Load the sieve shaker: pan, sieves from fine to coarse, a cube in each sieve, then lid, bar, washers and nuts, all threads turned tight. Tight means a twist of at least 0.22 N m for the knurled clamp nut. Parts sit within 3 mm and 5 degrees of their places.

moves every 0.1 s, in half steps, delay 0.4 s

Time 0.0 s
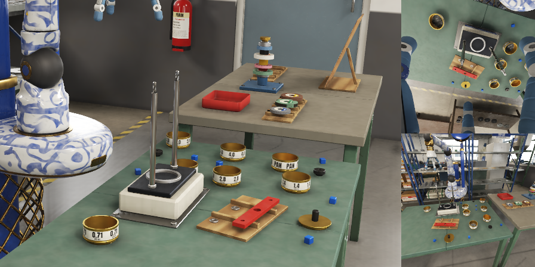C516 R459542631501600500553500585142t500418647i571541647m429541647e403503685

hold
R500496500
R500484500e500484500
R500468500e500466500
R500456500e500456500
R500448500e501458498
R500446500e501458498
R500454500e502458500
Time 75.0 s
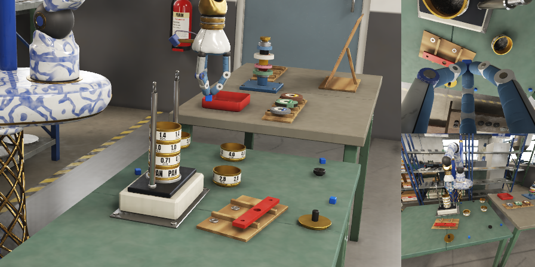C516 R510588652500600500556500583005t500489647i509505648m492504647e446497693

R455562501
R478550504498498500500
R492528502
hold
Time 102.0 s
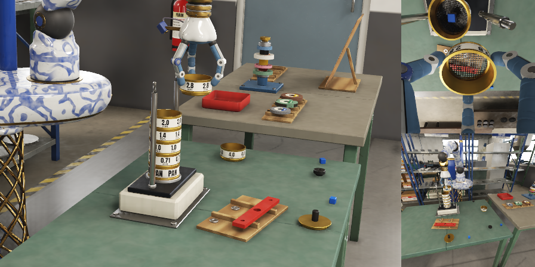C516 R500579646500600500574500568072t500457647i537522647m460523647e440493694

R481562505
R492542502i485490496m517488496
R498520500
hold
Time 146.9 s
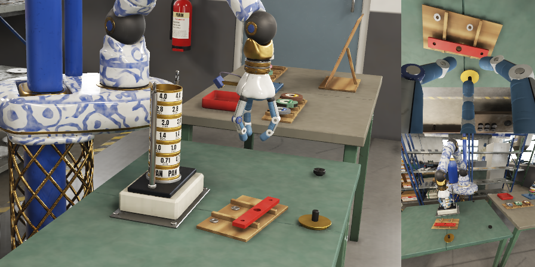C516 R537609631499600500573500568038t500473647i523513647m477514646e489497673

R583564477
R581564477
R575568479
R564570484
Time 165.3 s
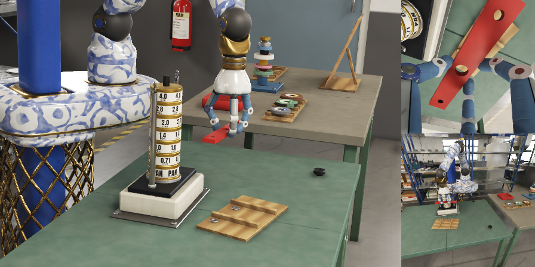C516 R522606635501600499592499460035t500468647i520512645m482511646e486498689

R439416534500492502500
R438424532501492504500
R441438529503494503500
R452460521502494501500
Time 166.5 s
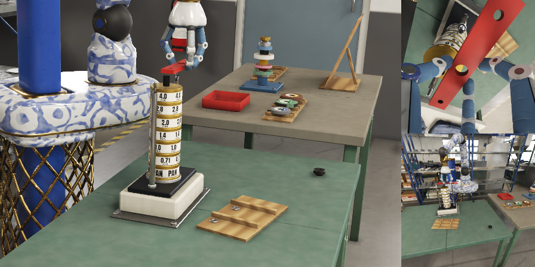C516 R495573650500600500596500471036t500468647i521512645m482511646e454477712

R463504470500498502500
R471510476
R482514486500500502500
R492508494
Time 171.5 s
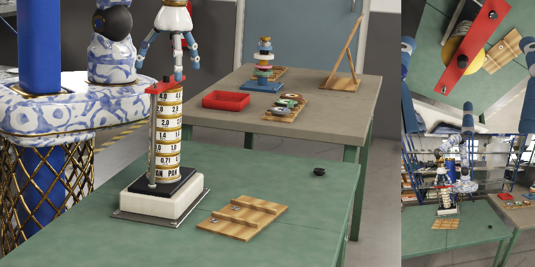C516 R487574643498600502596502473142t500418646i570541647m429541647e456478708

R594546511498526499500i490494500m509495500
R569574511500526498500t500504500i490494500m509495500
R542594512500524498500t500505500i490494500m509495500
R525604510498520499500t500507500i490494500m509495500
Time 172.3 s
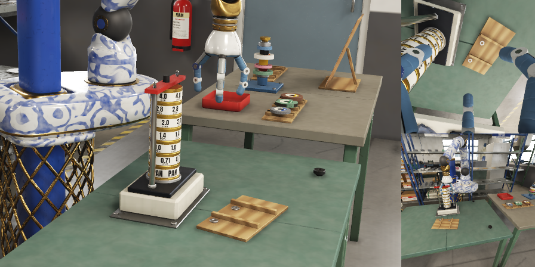C516 R517590647499600501584502445098t500439647i546527647m451528647e475486702

R536606497498518499500t500501500i494496499m507496499
R538604494498518499500t500502500i499499500m501499500
R537602492498518499500
R536600495497516497500t500505500m498501500
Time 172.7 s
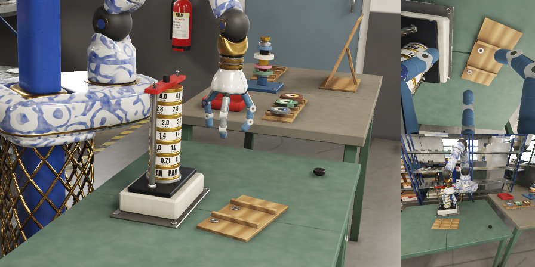C516 R523613647499600501576502435083t500449647i542524647m458525647e487495696

R528596497499514496500t500502500i497499500m503498500
R515576496500508498500t500505500i492496499m508495499
R507552496t500501500i501501500m499500500
R504526499m497502500
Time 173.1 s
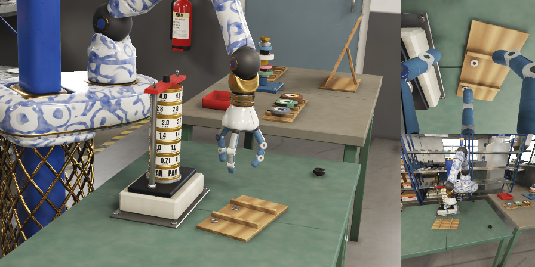C516 R530633646499600500567501426079t500449647i540523647m460523647e499510690

hold
Ri502501500
hold
R498502500500502500500
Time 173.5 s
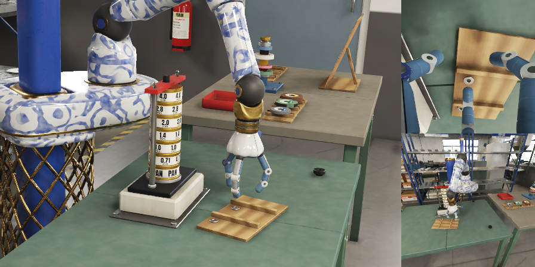C516 R534650646499600500562500422072t500454647i537522647m463521647e506522686

R500512500
R502524501
R502526501
R500520500
R498510499
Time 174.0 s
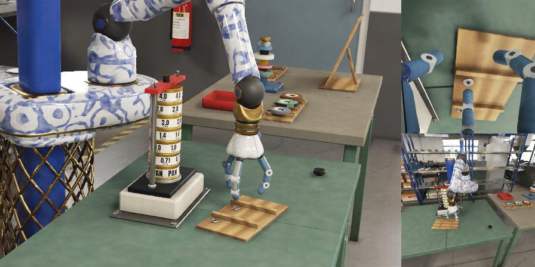C516 R534650646500600500562500422077t500453647i540524647m460523647e506523686

R498504499
R497504495
R494504491m498501501
R491504488m497502501
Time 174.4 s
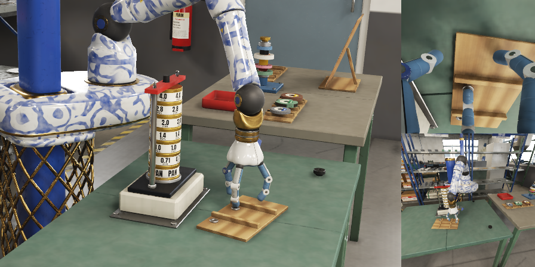C516 R535655646500600500562500421077t500453647i540524647m460523647e507527685

R491502488
R494502491m496502501
R497498497
R500490500m496502501
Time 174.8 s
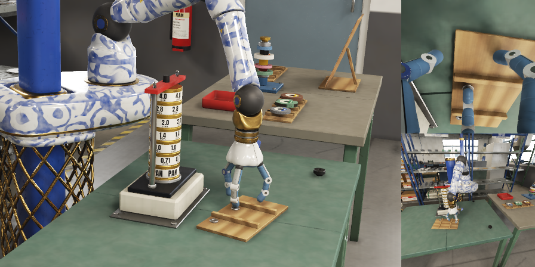C516 R534655645500600499562500421076t500453647i540524647m462522646e507527684

R500482500
R500484500m501500500
hold
R500498500
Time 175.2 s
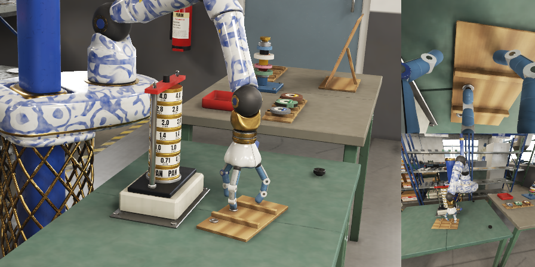C516 R533655643500600499562500421077t500453647i540524647m460523646e506527683

hold
R498500499t500503500i498498500m502499500
R496502491t500508494i493496493m507496495
R494502483t500512490i490494489m510494490
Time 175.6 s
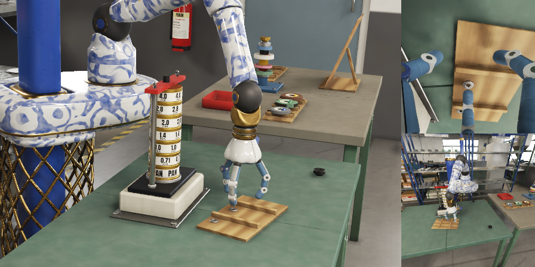C516 R533652643500600500562500421079t500453647i540524647m458524647e506525684

R493502479t500512487i489494487m510494488
R493502479t500511491i490494492m510494490
R493502481i490494496m510494494
R491502480i491495499m509495498
R491502480t500502500i495497500m505497500
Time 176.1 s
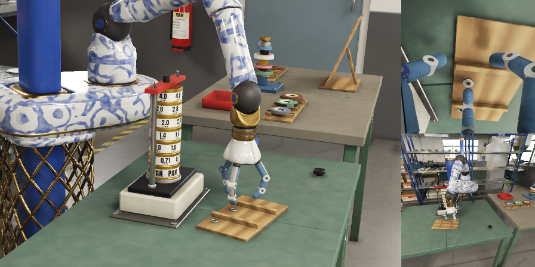C516 R532653641500600500562500421062t500461641i533519641m465520642e505526682

R493502479t500503500i496498500m504497500
R493502479t500506500m504498500
R491502480t500502499i499500499m501500499
Rt500503499i497498498m503498498
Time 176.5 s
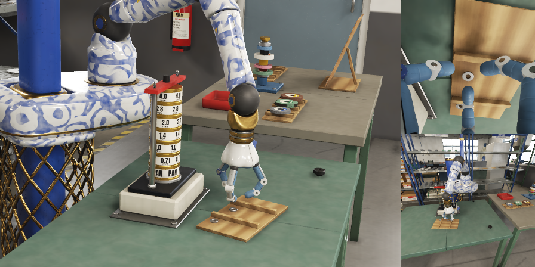C516 R531653637500600500562500421036t500472633i521512633m477513633e504527680

R499500496t500501500i499499500m501499500
Rt500501500i499499500m501499500
Rt500502499i497498499m504498499
R500502500t500501500i500501500m500500501
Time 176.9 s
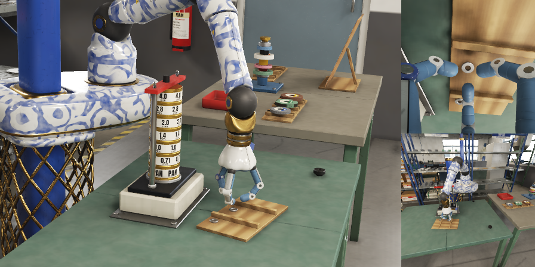C516 R529654632500600500562500421028t500477633i518510633m482511633e503529677

R500514502t500502500i498499499m503499499
R502528501i502501501m498501501
R502530501
R500522500
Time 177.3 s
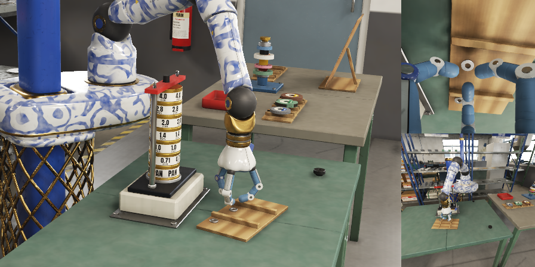C516 R529654632500600500562500421022t500478632i515509632m484509632e503529677

hold
R500504500
hold
hold
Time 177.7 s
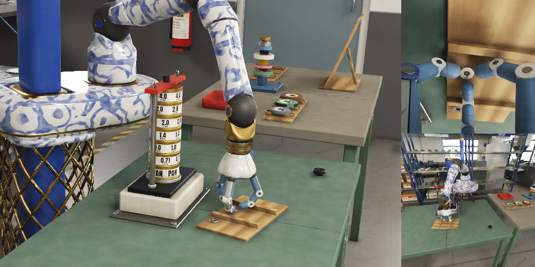C516 R529658632500600500562500421023t500480632i516509632m484509632e503532676

R500500502500498500500t500503500i498499500m502499500
Rt500505500i496498500m504498500
Rm504498500
Rt500504500i496497500m504498500
Rt500498500i496497500m499500500
Rt500500499i499499499m502499499
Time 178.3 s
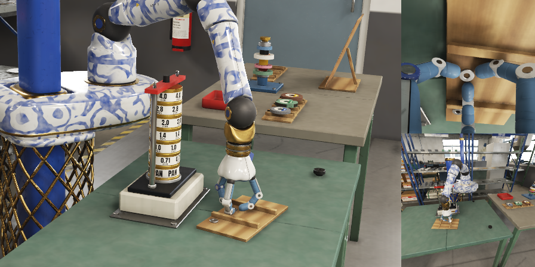C516 R529660632500600500562500422023t500480632i516510632m483510632e504533675

Rt500502498i497498497m505497497
hold
R500498500t500502499i499499499m503498498
R500492500i498499499m503498498
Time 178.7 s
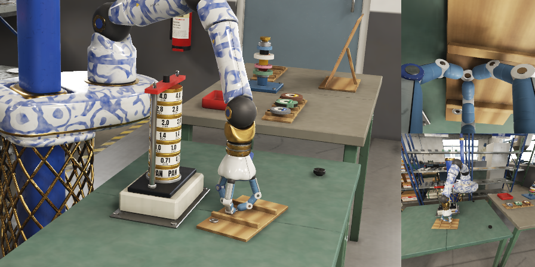C516 R529659632500600500562500422016t500484633i513508633m485508633e504533675

R498480500t500503499
R496458501500498500500
R491438504500496500500
R480418511500494500500m503497498
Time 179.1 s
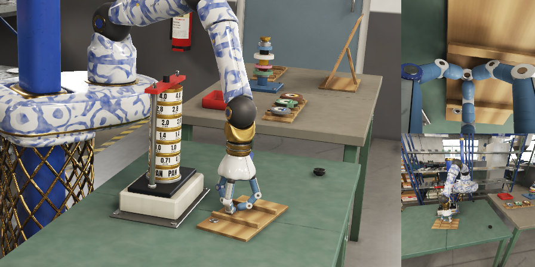C516 R529659632500600500562500422015t500483632i512507632m487508632e504533675

R470406518500492500500i497498498
R463402524500488500500
R459402527500488502500t500503498
R459402527502490501500
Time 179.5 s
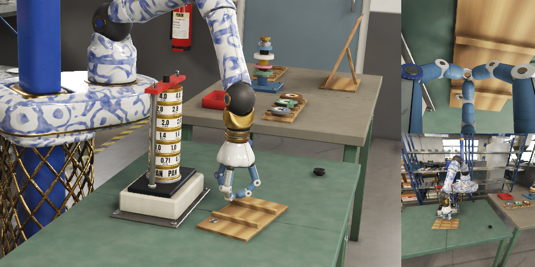C516 R528649633500600500564500423015t500483632i512507632m487508632e502526677

R459400527502490501500
R464396528502492501500
R470396528500494502500
R479396530
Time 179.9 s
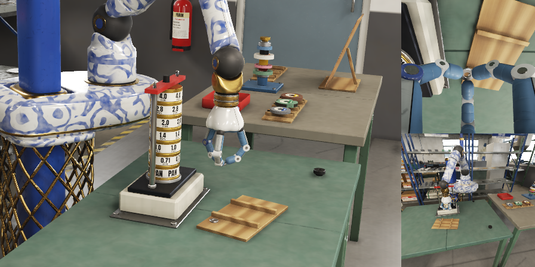C516 R520629638500600499570499428015t500484632i512507632m486507632e494508684

R486396533
R487396536
R481400540500504502500
R466406544500508502500
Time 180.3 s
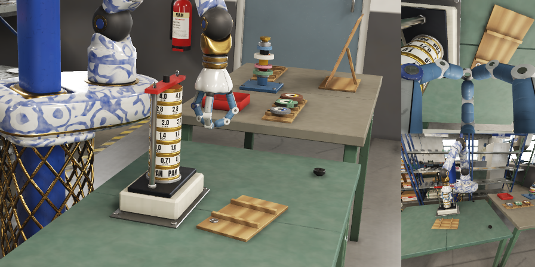C516 R512607643501600499573499432015t500484632i512507632m486507632e482492694

R450416546502512501500
R433432546502516501500
R427448544500516502500
R437470535500514502500
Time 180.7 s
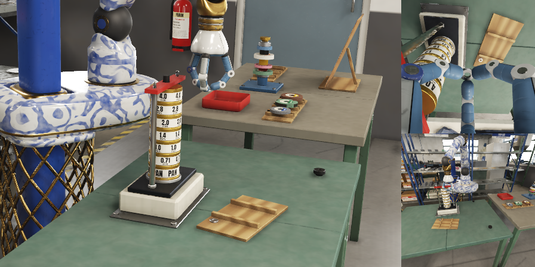C516 R509589650501600499573499432015t500484632i512507632m486507632e469482706

R454490522502510501500
R476500510
hold
hold
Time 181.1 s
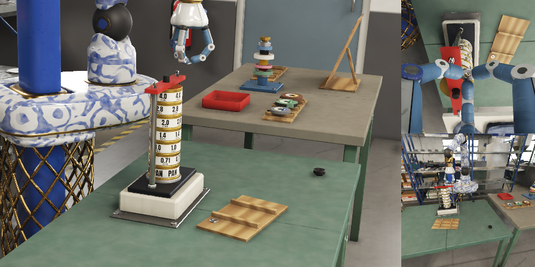C516 R494573660501600499565499424015t500484632i512507632m486507632e450476716

hold
R500514500
R500528498
R500530498
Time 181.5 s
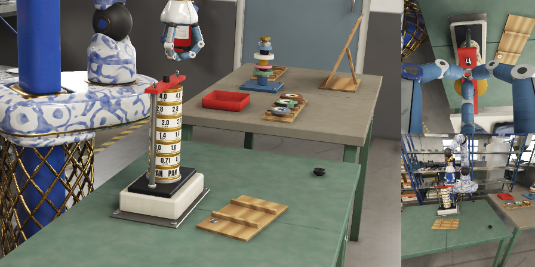C516 R490573663500600500563500422015t500484632i512507632m486507632e443475719

R500522500
R500510500
hold
R500500500
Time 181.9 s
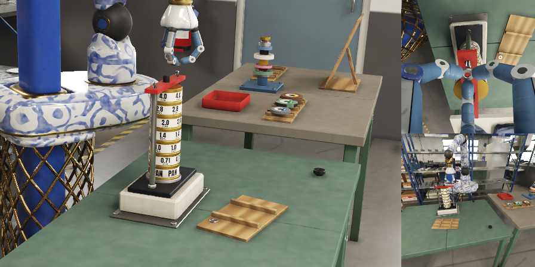C516 R490577662500600500563500422015t500484632i512507632m486507632e445475718

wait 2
R500504500
R500510500i498498498
R500512500
R500512500
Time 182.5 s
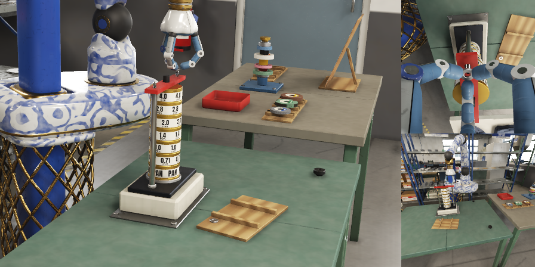C516 R490579662500600500563500422015t500484632i512507632m486507632e447475717

R500494500i498498499m503499498
hold
Rt500502499
hold
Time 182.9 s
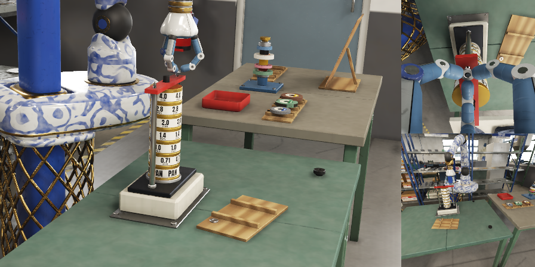C516 R490580662500600500563500422015t500484632i513507632m486507632e448475717

hold
hold
hold
R500498500
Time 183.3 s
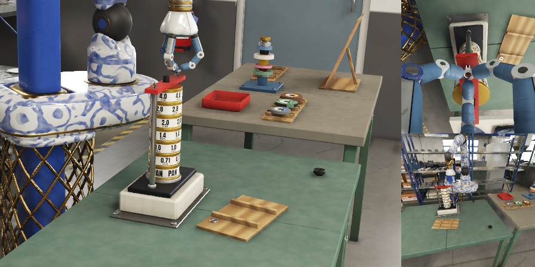C516 R490580662500600500563500422015t500484632i514507632m486507632e447475717

hold
R500498500
R500500500i496499498
R500506500
R498510500
R500512500
R500510500
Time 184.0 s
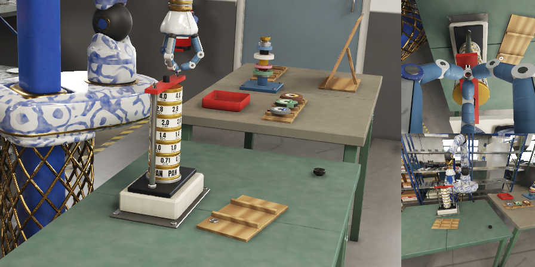C516 R490579662500600500563500422015t500484632i514507632m486507632e447475717

R500510500t500501499i497499498
R500510500
R500512500
R500510500
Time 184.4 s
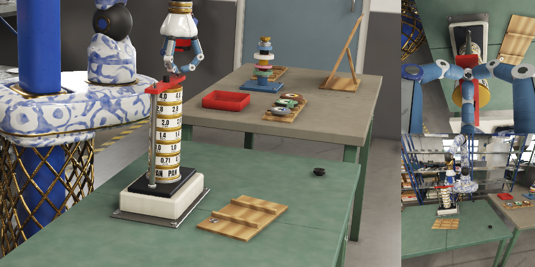C516 R490581662500600500563500422015t500484632i513507632m486507632e448476717

R500498500
hold
hold
Rt500502499
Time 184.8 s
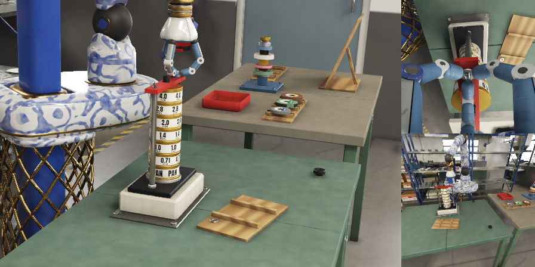C516 R490583662500600500563500422015t500484632i513507632m486508632e449476716

hold
hold
R498500500i498499499m502499499
Rt500501500i499500500m501500500
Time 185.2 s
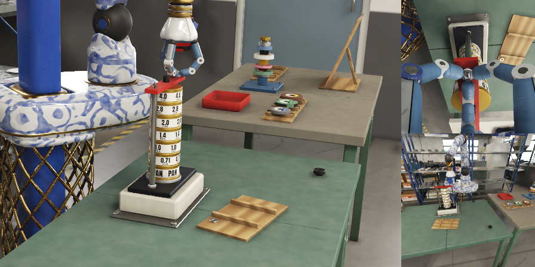C516 R490583662500600500563500422015t500484632i513507632m487508632e449476716

Rt500499500i501500500m499500500
R500498500t500498500i501501500m499501500
R500486500t500497500i502501500m498501500
R500470500t500497500i503502500m497502500
R500456500i503502500
R500450500t500499501
R500456500t500499501m498501501
R500470500i501500501
